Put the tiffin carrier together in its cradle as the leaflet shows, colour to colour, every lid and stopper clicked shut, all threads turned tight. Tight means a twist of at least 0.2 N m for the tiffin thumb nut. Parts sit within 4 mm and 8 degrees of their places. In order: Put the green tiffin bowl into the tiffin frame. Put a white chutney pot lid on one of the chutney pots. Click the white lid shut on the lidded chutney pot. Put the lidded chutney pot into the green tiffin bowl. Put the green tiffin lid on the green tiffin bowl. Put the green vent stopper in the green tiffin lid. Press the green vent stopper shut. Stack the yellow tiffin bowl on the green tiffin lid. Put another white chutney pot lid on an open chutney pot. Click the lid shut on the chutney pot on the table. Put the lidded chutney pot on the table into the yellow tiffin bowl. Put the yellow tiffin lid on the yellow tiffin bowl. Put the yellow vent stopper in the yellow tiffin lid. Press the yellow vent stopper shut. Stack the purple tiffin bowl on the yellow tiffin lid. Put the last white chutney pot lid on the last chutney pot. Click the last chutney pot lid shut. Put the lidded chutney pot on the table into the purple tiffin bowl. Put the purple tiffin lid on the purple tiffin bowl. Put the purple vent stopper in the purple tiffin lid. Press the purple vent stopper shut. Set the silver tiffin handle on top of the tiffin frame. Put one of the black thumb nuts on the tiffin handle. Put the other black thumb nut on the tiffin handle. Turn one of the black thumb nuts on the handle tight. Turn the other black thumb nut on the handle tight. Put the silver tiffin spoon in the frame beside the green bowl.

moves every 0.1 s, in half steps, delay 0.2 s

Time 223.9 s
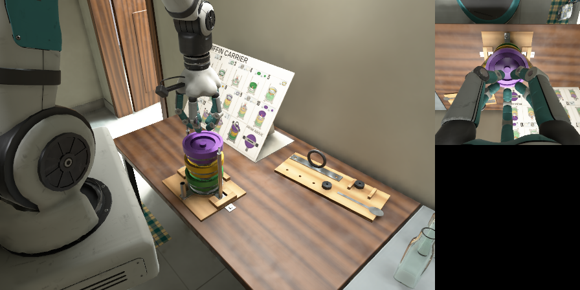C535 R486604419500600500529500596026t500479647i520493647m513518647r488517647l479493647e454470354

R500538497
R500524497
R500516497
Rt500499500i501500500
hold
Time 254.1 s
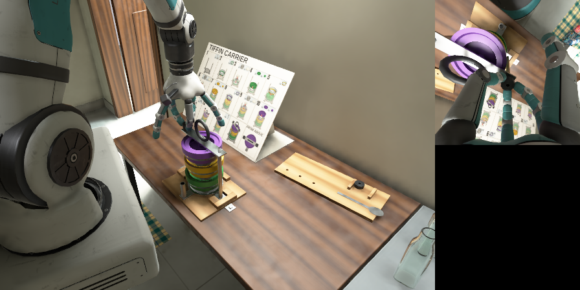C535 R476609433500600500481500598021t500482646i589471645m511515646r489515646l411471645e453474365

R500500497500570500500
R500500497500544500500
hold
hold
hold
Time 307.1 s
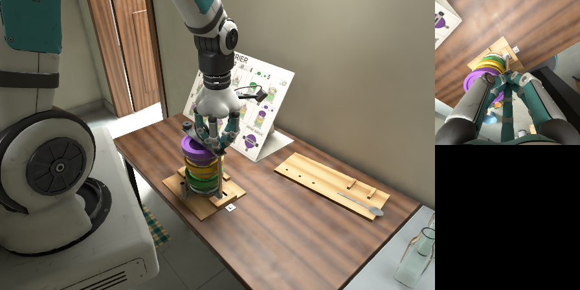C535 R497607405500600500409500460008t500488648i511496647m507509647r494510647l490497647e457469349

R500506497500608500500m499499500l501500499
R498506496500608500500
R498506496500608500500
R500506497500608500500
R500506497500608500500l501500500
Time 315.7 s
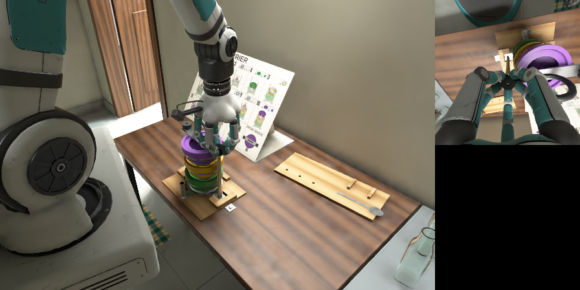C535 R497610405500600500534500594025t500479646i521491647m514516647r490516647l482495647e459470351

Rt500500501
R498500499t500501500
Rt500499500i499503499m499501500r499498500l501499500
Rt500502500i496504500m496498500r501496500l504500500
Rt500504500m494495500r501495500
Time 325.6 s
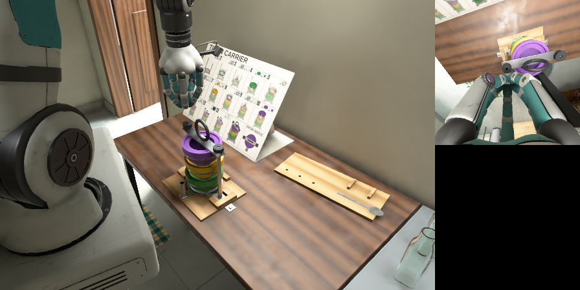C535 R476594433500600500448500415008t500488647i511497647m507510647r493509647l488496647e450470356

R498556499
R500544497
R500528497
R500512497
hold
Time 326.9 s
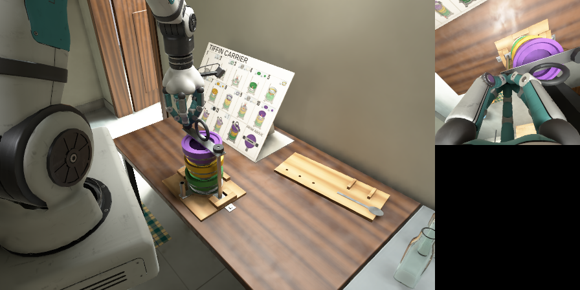C535 R476606434500600500418500443007t500488647i511496647m507509647r493509647l489497647e452473363

R500506497500606500500l501500500
R500506497500608500500i499501500m497498499
R500506497500608500500m497498499
R500506497500608500500
R500506497500606500500
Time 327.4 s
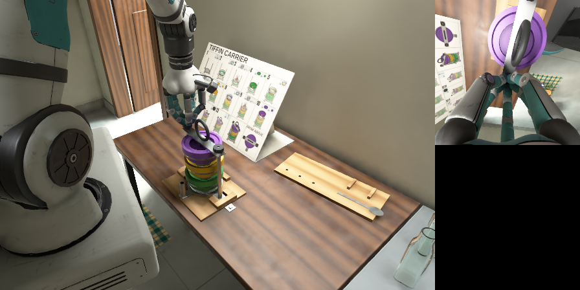C535 R476606434500600500404500528007t500488648i511496647m507509647r493509647l489497647e452473363

R500506497500606500500m498499499
R500506497502608501500i499502499m499500500
R498506499502608501500
R498506499500606500500
R498504499499606502500i499501500
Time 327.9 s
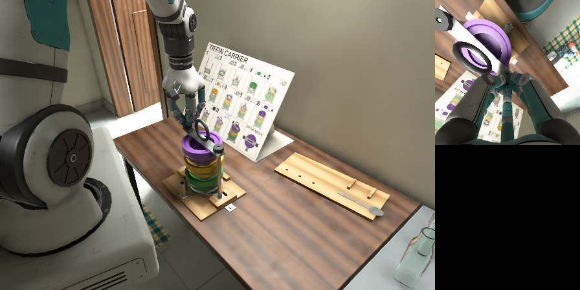C535 R476606434500600500471500596007t500488648i511496647m507509647r493509647l489496647e452473363

R498504499499608502500t500502499
R500504497500608500500l502501500
R500504497500606500500l502501499
R500504497502606501500
R498506499502608501500l503500499
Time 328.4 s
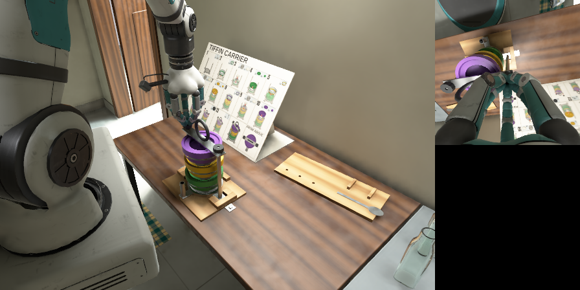C535 R476606433500600500564500577007t500488648i510496647m507509647r493510647l489497647e452473363

R498504499500608500500
R498504499500608500500
R500504497500608500500
R500504497500606500500
R500504497500606500500l503500498
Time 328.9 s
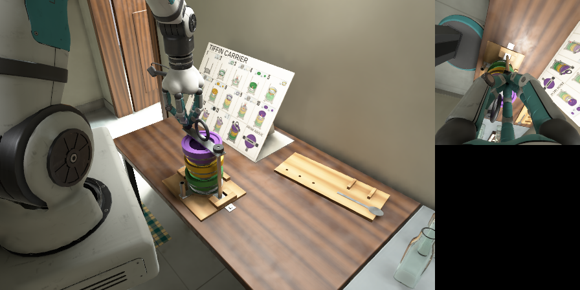C535 R476606434500600500599500488007t500488648i510496647m507509647r493510647l489497647e452473363

R500504497500608500500l504500498
R500504497500608500500l503500498
R500504497500606500500l501500499
R498504496500606500500
R498504496500608500500m499499499l501500500
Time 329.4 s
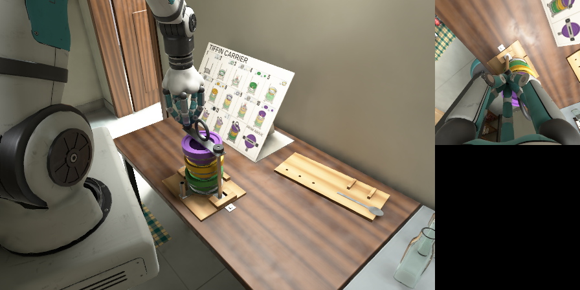C535 R476606434500600500536500407007t500488648i510496647m507509647r493510647l489496647e452473363

R498504496500580500500
R498504496500536500500
hold
hold
R498498496i499501499
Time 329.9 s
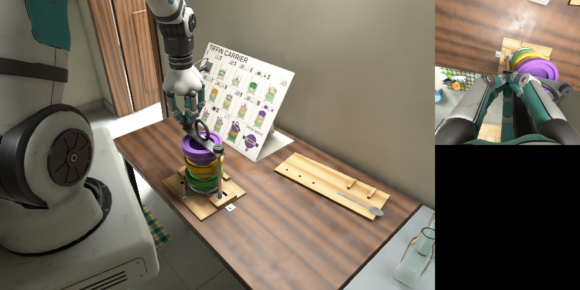C535 R476606434501600500491500400008t500488648i511496647m507509647r493510647l489496647e452473363

R498494496499494502500
R500492497500458500500
R500494497500418500500
R500498497500398500500
R500498497500394500500
R500498497500394500500
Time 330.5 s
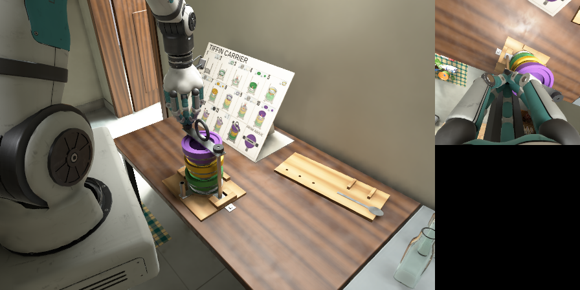C535 R476605433500600499531499405008t500488648i511496647m507509647r493510647l489496647e452473363

R500498497502394501500
R500498497502394501500
R500498497500396500500
R500498497500396500500
R500498497500394500500
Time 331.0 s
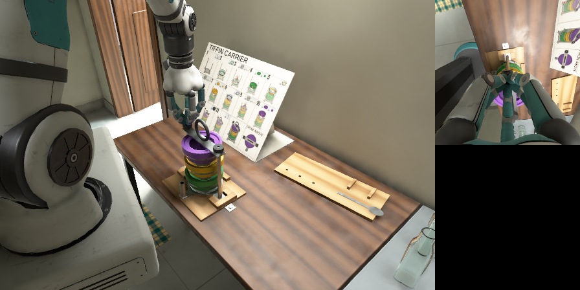C535 R476605433500600500597500475008t500488648i511496647m507509647r493510647l489496647e452473362

R500498497500394500500
R500498497500394500500
R498498499500394500500
R498498499500394500500
R500498497500394500500
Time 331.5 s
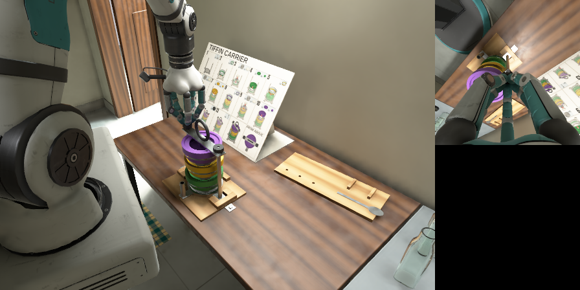C535 R476605433500600500574500567008t500488648i511496647m507509647r493510647l489496647e452473362

R501498498500396500500
R501498498501396498500
R500500497501394498500
R498498496500394500500
R498498499500394500500
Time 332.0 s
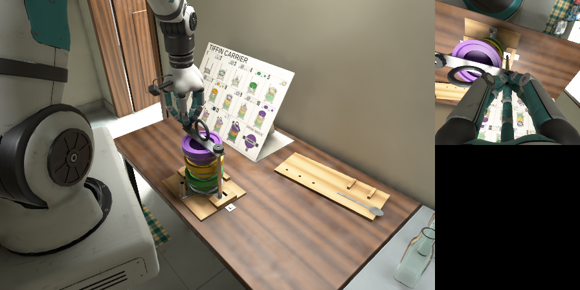C535 R476605434500600500475500597008t500488648i511496647m507509647r493510647l489496647e452473362

R498498499500394500500
R500498497500394500500
R500498497500396500500
R500498497500396500500
R500498497500394500500
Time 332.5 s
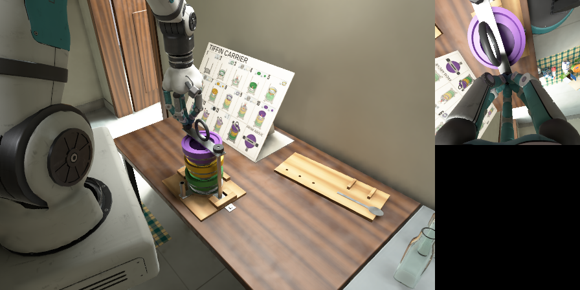C535 R476605434500600500409500541008t500488648i511496647m507509647r493510647l489496647e452473363

R500498497500394500500
R500498497501394498500
R498500499501394498500
R498498499500396500500
R500502497500422500500
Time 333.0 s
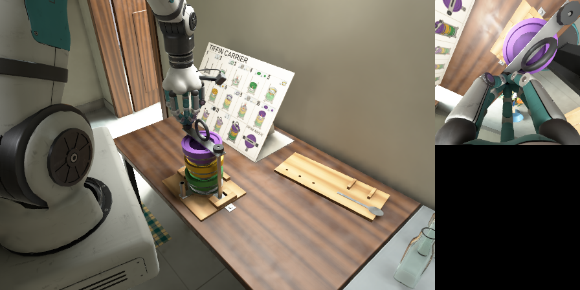C535 R476605434500600500416500446008t500488648i511496647m507509647r493510647l489496647e452473363

R500510497500464500500
R500510497500520500500
R500506497500570500500
R500506497500598500500
R500506497500608500500
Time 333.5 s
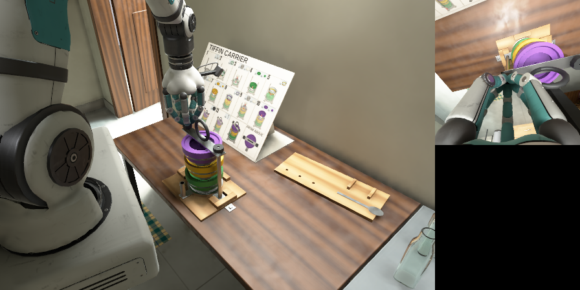C535 R476606434500600500429500429008t500488647i511496647m507509647r493510647l489497647e452473363

R500506497500608500500
R500506497500608500500l502500499
R498506496500608500500m498499499
R498506496502608501500
R500506497502608501500l501500500
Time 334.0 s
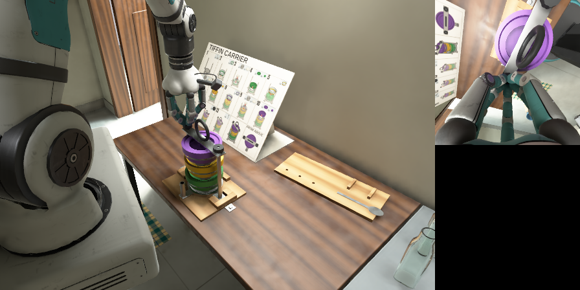C535 R476606434500600500401500510007t500488647i511496647m507509647r493510647l489497647e452473363

R500506497499610502500m499499500
R500506497499610502500
R498506496500608500500
R498506496500608500500m499500500
R497506497500608500500l501501499
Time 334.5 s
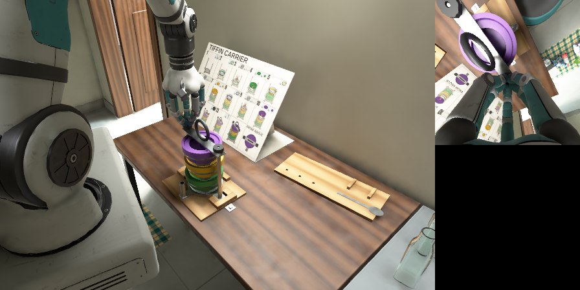C535 R476606434500600500454500589007t500488648i511496647m507509647r493510647l489496647e452473363

R498506499500608500500l502501499
R500506497502608501500i499501500
R500506497502608501500
R498506499499608502500
R498506499499608502500l503501499
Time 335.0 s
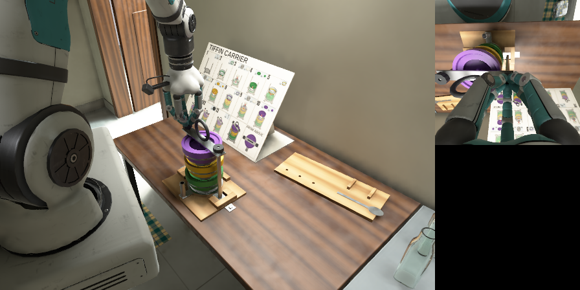C535 R476606433500600500557499582007t500488648i511496647m507509647r493510647l489497647e452473363

R498506499502608501500
R498506499503610500500
R498506499500610500500l504500499
R498506499500608500500l504500498
R500506497500608500500
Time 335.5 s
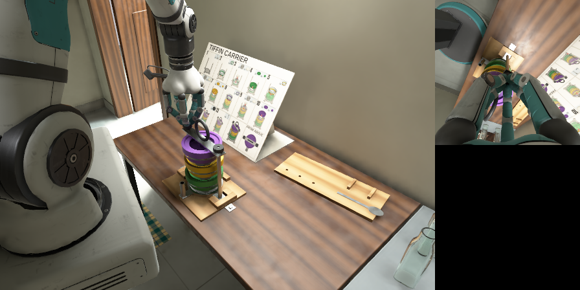C535 R476606433500600500600500496008t500488647i510496647m507509647r493510647l489497647e452473363

R500506497502608501500
R500504497502608501500l502500499
R500504497500608500500l501500500
R500504497500608500500
R498504496500608500500l501500500
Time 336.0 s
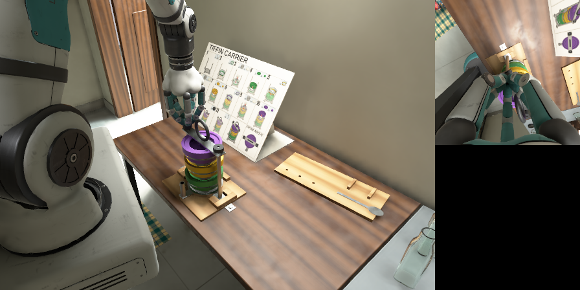C535 R476606434500600500560500420007t500488648i510496647m507509647r493510647l489496647e452473363

R498504496500596500500
R498504496500556500500
hold
hold
R498498496m498499499
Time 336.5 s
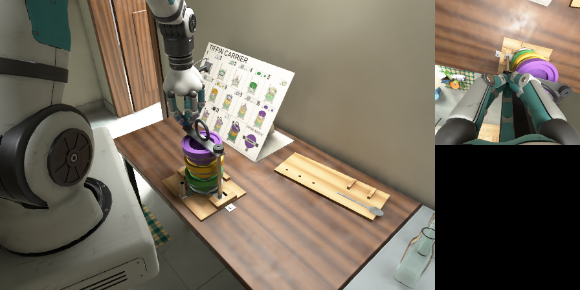C535 R476606434501600500491500400008t500488648i511496647m507509647r493510647l490497647e452473363

R498494496500496500500
R500494497500458500500m499499499
R500496497500418500500
R500496497500400500500
R500498497500394500500
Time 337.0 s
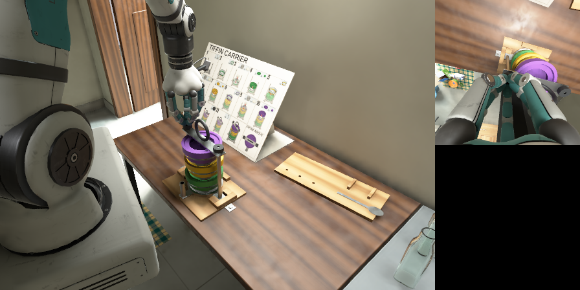C535 R476606434500600500513500401008t500488648i511496647m507510647r493510647l489496647e452473363

R500498497500394500500
R500498497500394500500
R500498497500394500500
R500498497500394500500
R500498497500396500500
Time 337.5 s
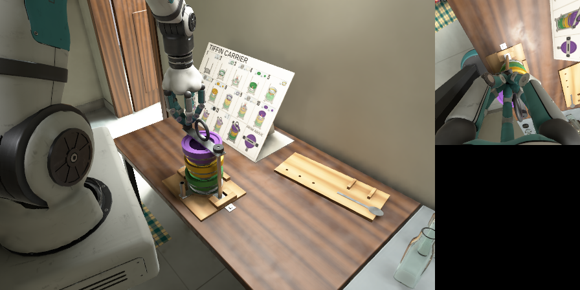C535 R476605433500600500590500456008t500488648i511496647m507510647r493510647l489496647e452473363

R500498497500396500500
R498498499500394500500
R498498499500394500500
R500500497500394500500
R500500497500394500500
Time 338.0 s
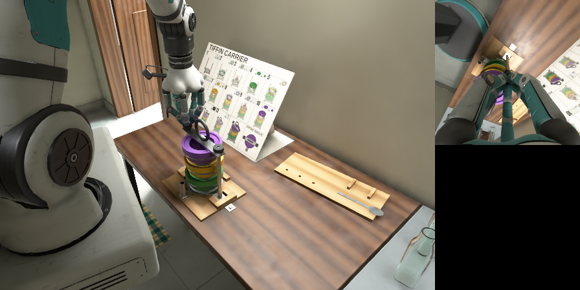C535 R476605434500600500586500551008t500488648i511496647m507510647r493510647l489496647e452473362

R500498497500394500500
R500498497500394500500
R500498497500396500500
R500498497500396500500
R500498497500394500500
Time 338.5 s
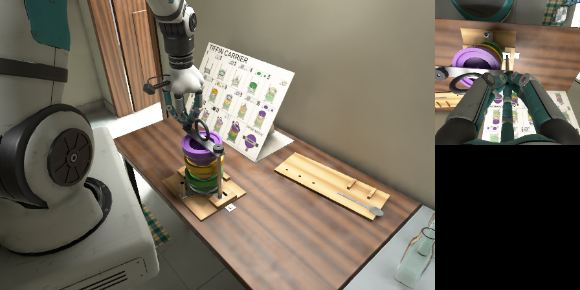C535 R476605433500600500495500600008t500488648i511496647m507510647r493510647l489496647e452473363

R498498499500394500500
R500498500501394498500
R501498498501394498500
R500498497500394500500
R498498496500394500500
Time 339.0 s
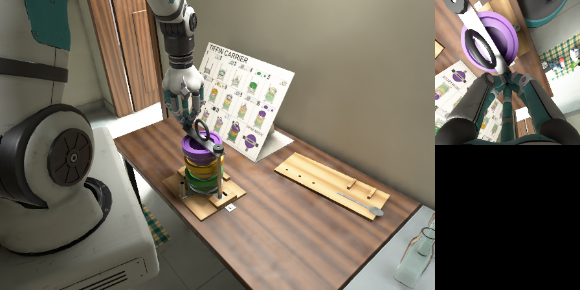C535 R476605434500600500413500550008t500488648i511496647m507510647r493510647l489496647e452473363

R500498497500396500500
R500498497500396500500
R500498497500394500500
R498498499501394498500
R498498499501394498500
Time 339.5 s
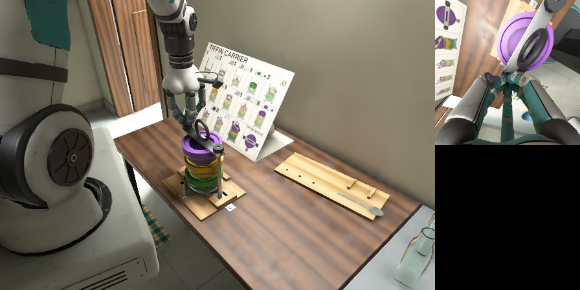C535 R476605433500600499407500464008t500488648i511496647m507510647r493510647l489496647e452473363

R500504497500422500500
R500510497500466500500
R500510497500520500500
R500508497500570500500
R500508497500598500500
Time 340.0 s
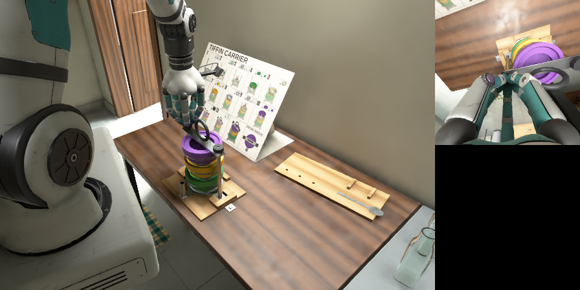C535 R476606434501600500446500416008t500488647i511497647m507510647r493510647l489497647e452473363

R500506497500606500500
R500506497502608501500
R500506497502608501500
R500506497500608500500i498501499
R498506499499610502500
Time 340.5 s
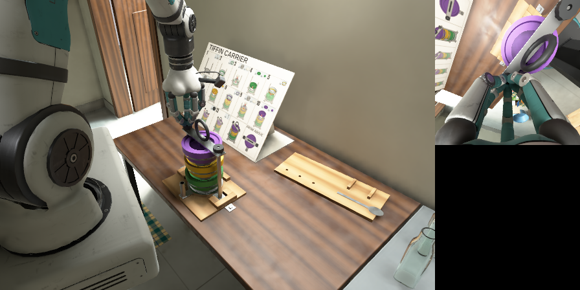C535 R476606434500600500400500500008t500488647i511496647m507509647r493510647l489497647e452473363

R498506499500610500500
R500506497500608500500
R498506496502608501500
R498506496502608501500i498502499
R500506497500608500500l501500499
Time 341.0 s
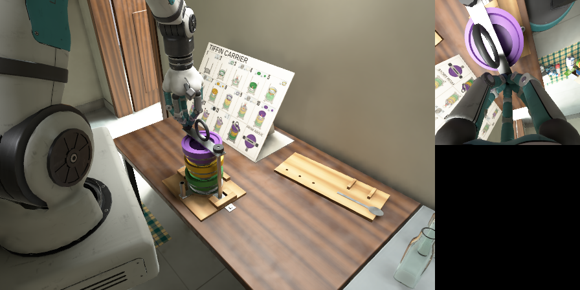C535 R476606434500600500445500584008t500488648i511496647m507509647r493510647l489497647e452473363

R498506499499608502500i499501500
R498506499499608502500
R500506497500610500500
R500506497500610500500
R500506497502608501500r501499500
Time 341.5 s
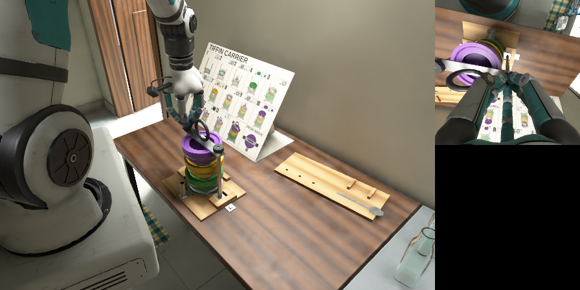C535 R476606434500600500540500591008t500487648i510496647m507509647r493510647l489496647e452473364

R500506497502608501500i500502500
R498506499500608500500r502498500
R498506499500608500500
R498506499500608500500i500501500r502498499l501501500
R498506496500608500500
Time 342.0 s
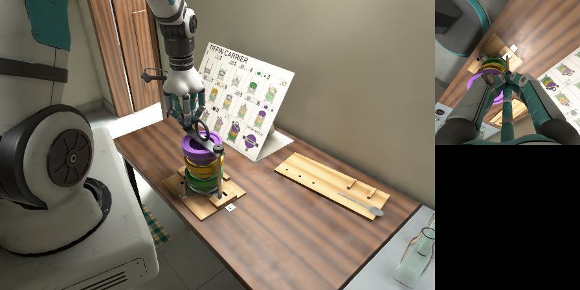C535 R476606434500600500599500516008t500487648i510496647m507509647r493509647l489496647e452473363

R500506497502608501500
R500506497502608501500r501497499
R500506497500610500500
R498506499500610500500
R498506499500608500500
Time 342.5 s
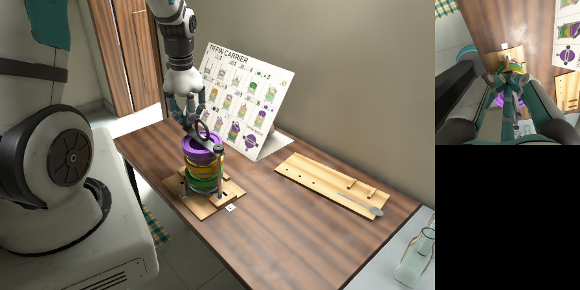C535 R476606434500600500575500434008t500488648i510496647m507510647r494510647l489497647e452473363

R500506497502608501500r501496498
R500506497502594501500
R500506497500556500500r501496498
Rr500498499
Rr500499499
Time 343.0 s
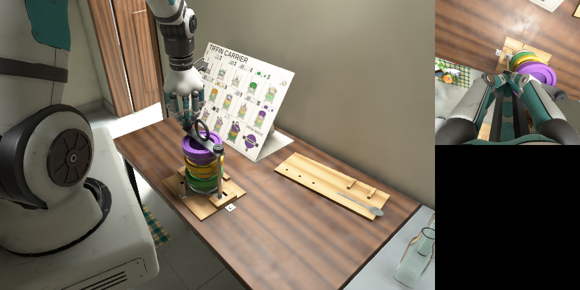C535 R476606434500600500494500400007t500488648i510496647m507510647r494509647l489497647e453473363

hold
R500504497r500499500
R500498497
R500494497500490500500
R500494497500450500500
R498496496500412500500
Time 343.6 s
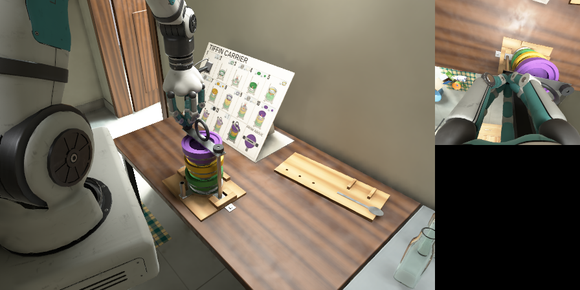C535 R476606434500600500499500400008t500488648i511497647m507510647r493510648l489497647e452473363

R500496497500396500500
R500498497500394500500
R498498499500396500500
R498498499500396500500
R500498497502394501500
